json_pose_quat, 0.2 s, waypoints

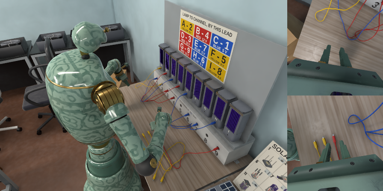R 339 -169 68, 12 49 -87, 97 -24 -1, 28. L 365 276 156, 38 0 -93, 0 -100 0, 28. Base. Camera -108 -829 981, 38 68 -63, 85 -53 -6
{"right": {"position": [0.339, -0.169, 0.068], "rotation": [0.161, -0.763, -0.593, -0.202], "gripper": 0.028}, "left": {"position": [0.365, 0.276, 0.156], "rotation": [0.002, 0.981, 0.002, 0.191], "gripper": 0.028}, "base": [0.000, 0.000, 0.000]}

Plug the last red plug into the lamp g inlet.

{"right": {"position": [0.336, -0.155, 0.045], "rotation": [0.166, -0.749, -0.609, -0.199]}, "left": {"position": [0.365, 0.275, 0.156]}}
